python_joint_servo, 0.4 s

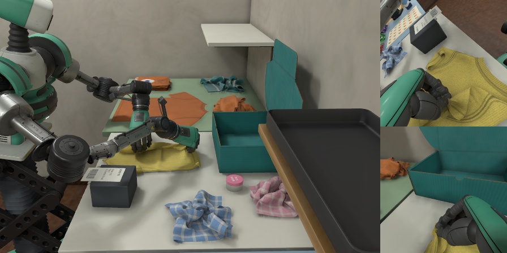R joints 67 30 -72 90 47 -38 72, 599 52 837, -2 64 -76, 100 6 2, 0, tips 13 41 125, 21 51 126, 2 52 126, -13 47 122, -28 49 110. L joints 52 35 -51 112 73 -81 -30, 412 25 830, 0 9 -100, 0 100 9, 0, tips 15 -50 120, 23 -57 127, 3 -54 125, -13 -48 122, -28 -50 109. Torso joints 206. Base. Camera 582 -1148 1418, 2 92 -40, 100 -2 0
right.servo_j([1.177, 0.528, -1.255, 1.565, 0.823, -0.669, 1.265])
right.gripper.move(0.000)
right.move_thumb(0.013, 0.041, 0.125)
right.move_index(0.021, 0.051, 0.126)
right.move_middle(0.002, 0.052, 0.126)
right.move_ring(-0.013, 0.047, 0.122)
right.move_little(-0.028, 0.049, 0.110)
left.servo_j([0.902, 0.608, -0.890, 1.963, 1.267, -1.412, -0.530])
left.gripper.move(0.000)
left.move_thumb(0.015, -0.050, 0.120)
left.move_index(0.023, -0.057, 0.127)
left.move_middle(0.003, -0.054, 0.125)
left.move_ring(-0.013, -0.048, 0.122)
left.move_little(-0.028, -0.050, 0.109)
torso.move(0.206)
base.move(0.000, 0.000, 0.000)

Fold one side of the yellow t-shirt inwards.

right.servo_j([1.186, 0.505, -1.266, 1.545, 0.814, -0.667, 1.277])
right.move_thumb(0.020, 0.082, 0.102)
right.move_index(0.019, 0.028, 0.114)
right.move_middle(0.005, 0.039, 0.119)
right.move_little(-0.028, 0.050, 0.110)
left.servo_j([0.840, 0.649, -0.840, 1.975, 1.320, -1.334, -0.593])
left.move_thumb(0.020, -0.075, 0.105)
left.move_index(0.019, -0.033, 0.116)
left.move_middle(0.005, -0.043, 0.120)
